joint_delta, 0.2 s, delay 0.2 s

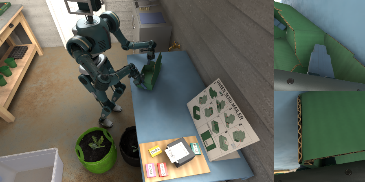R joints 78 34 -106 111 32 -71 93, 500 -100 30, 61 2 -79, -3 100 1, 9. L joints 13 21 -4 102 73 -92 27, 437 140 37, 10 -79 -61, -8 60 -79, 0. Torso joints 430. Base. Camera 750 -924 975, -24 61 -76, 93 37 0

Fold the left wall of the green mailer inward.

R501500499501499501498491 L574472410467472468496500 B500500500
